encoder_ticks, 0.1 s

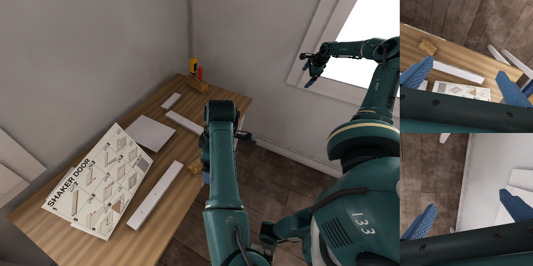R joints 13 128 -71 72 -37 45 -74, 157 -806 1131, 10 -34 -94, 24 -91 35, 110. L joints 108 7 -85 75 -75 101 -110, 461 -22 1218, 0 0 -100, 0 100 0, 110. Torso joints 490. Base. Camera 400 288 1719, 21 -62 -75, -94 -35 2
2193,3504,1244,2862,1631,2556,1208,110,3275,2129,1082,2902,1200,3201,800,110,490,0,0,2048

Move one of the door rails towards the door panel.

2191,3505,1245,2863,1631,2556,1209,110,3274,2129,1082,2900,1200,3201,798,110,490,14,-7,2100
